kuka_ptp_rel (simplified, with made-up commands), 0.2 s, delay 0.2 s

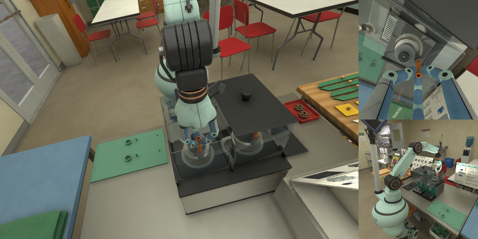R joints 7 33 68 1 71 -8, 582 -76 1044, 0 0 -100, 100 1 0, 8, tips 0 -12 146, 12 6 146, -9 5 147. Torso joints 269. Base. Camera 868 -132 1418, -71 5 -70, 21 97 -15

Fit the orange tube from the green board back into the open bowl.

PTP_REL {A1 -0.01, A2 0.24, A3 0.42, A4 0.00, A5 -0.66, A6 -0.01}
GRIP(0.0)
